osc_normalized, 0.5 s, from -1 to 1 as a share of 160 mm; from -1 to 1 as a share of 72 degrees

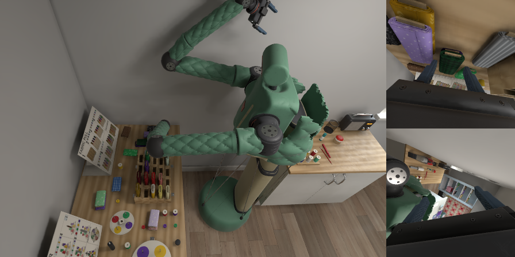R 114 -291 965, -82 -22 -52, -30 -60 74, 110. L 763 -88 57, 58 10 -81, -18 98 0, 64. Base. Camera 485 950 1462, -3 -65 -76, -99 -7 10

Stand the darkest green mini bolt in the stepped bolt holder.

[-0.002, -0.006, -0.001, 0.000, 0.000, 0.000, -1.00, -0.003, -0.003, -0.090, 0.000, 0.000, 0.000, 0.57, 0.000, 0.000, 0.000]
